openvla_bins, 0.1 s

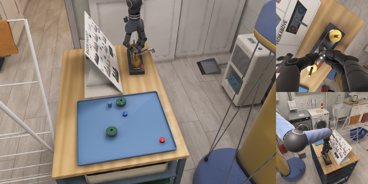R -18 -248 1330, 0 73 69, 80 -41 43, 18, tips 0 -21 176, 15 20 177, -15 20 177. Camera 837, 0 -73 -69

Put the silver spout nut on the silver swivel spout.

128 128 129 128 155 153 5 128 128 128 128 129 128 128 128 128
